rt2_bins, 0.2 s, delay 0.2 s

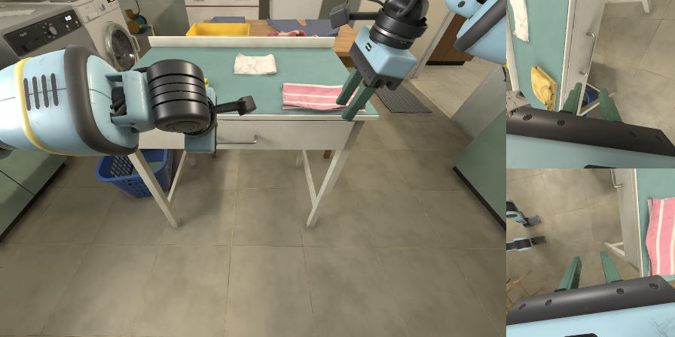R 604 -185 928, 9 18 -98, 100 0 9, 36. L 612 93 853, 64 0 -77, -77 1 -64, 32. Base. Head 0 48. Camera 239 0 1149, 67 0 -74, 0 -100 0

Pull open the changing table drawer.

0 128 128 128 128 128 128 171 138 119 112 129 111 128 180 128 128 128 128 128
